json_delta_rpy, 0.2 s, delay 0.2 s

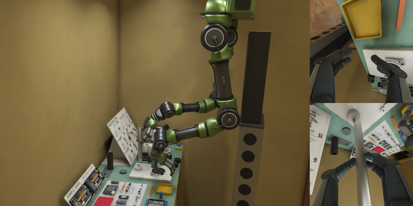R 476 91 983, 30 61 -73, -85 52 9, 15, tips 0 -19 144, 12 14 144, -12 14 147. L 288 178 854, -35 -31 -88, 93 -19 -30, 47, tips 0 32 146, 12 -32 147, -12 -32 147. Base. Camera -106 1579 1591, 31 -92 -23, -95 -32 3

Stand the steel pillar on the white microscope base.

{"right": {"position": {"x": 1.1, "y": 0.5, "z": -2.7}, "rotation": {"roll": 0.2, "pitch": -0.2, "yaw": 0.3}, "grip": 0.01}, "left": {"position": {"x": 47.2, "y": 11.4, "z": 12.6}, "rotation": {"roll": -1.1, "pitch": -4.1, "yaw": 0.9}, "grip": 0.38}}
